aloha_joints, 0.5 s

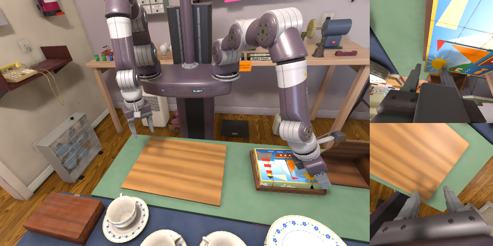R joints -12 18 24 117 0 21 152, 368 -122 901, 0 0 -100, 65 -76 0, 60. L joints 27 58 5 93 -73 31 -47, 444 508 826, -3 54 -84, -100 -6 -1, 52. Torso joints 695. Base. Camera 894 202 1357, -78 -22 -59, -20 98 -9
[0.471, 1.006, 0.087, 1.615, -1.270, 0.544, -0.820, 0.55, -0.211, 0.315, 0.417, 2.037, 0.005, 0.366, 2.646, 0.63, 0.695, 0.000, 0.000, 0.000]

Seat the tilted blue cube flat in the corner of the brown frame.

[0.472, 1.003, 0.092, 1.616, -1.285, 0.545, -0.805, 0.30, -0.211, 0.316, 0.417, 2.036, 0.005, 0.367, 2.646, 0.63, 0.695, 0.000, 0.000, 0.000]
